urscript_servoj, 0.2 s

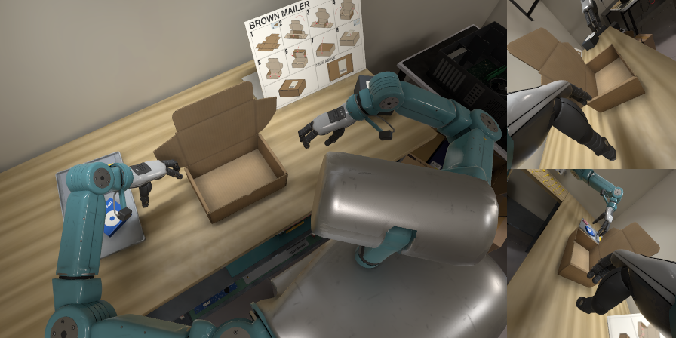R joints 54 63 -27 133 88 -72 -9, 428 -192 153, 14 8 -99, 41 90 13, 43, tips 15 18 124, 21 76 125, 4 75 125. L joints 80 52 -56 92 102 -76 -41, 546 223 122, 1 -4 -100, -26 97 -4, 96, tips 15 10 124, 21 -104 125, 4 -104 126. Torso joints 209. Base. Camera 81 218 913, 42 -25 -87, -53 -85 -1
servoj([0.9421, 1.1041, -0.4711, 2.3244, 1.5351, -1.2491, -0.1561]) # right
rq_move(142) # right
set_thumb([0.015, 0.018, 0.124]) # right
set_index([0.021, 0.076, 0.125]) # right
set_middle([0.004, 0.075, 0.125]) # right
servoj([1.3951, 0.9035, -0.9730, 1.6016, 1.7755, -1.3257, -0.7099]) # left
rq_move(0) # left
set_thumb([0.015, 0.010, 0.124]) # left
set_index([0.021, -0.104, 0.125]) # left
set_middle([0.004, -0.104, 0.126]) # left
set_torso([0.209])
set_base([0.000, 0.000, 0.0000])

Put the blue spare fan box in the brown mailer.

servoj([0.9358, 1.1142, -0.4638, 2.3221, 1.5443, -1.2450, -0.1494]) # right
rq_move(141) # right
set_middle([0.004, 0.076, 0.125]) # right
servoj([1.3949, 0.9337, -0.9392, 1.4493, 1.8171, -1.4009, -0.8684]) # left
set_index([0.021, -0.105, 0.125]) # left
set_middle([0.004, -0.105, 0.126]) # left
set_base([0.000, 0.000, 0.0001])
